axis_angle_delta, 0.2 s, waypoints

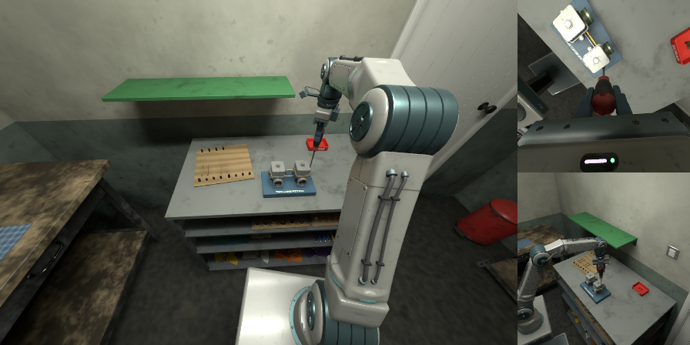R 596 7 290, -1 -2 -100, 94 -35 -1, 31. Camera 3 161 673, 69 9 -72, 13 -99 0

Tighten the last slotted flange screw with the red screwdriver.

position: 0.0 -0.1 -0.1; rotation: 0.00 -0.02 -1.00 28.7; gripper: 2.3
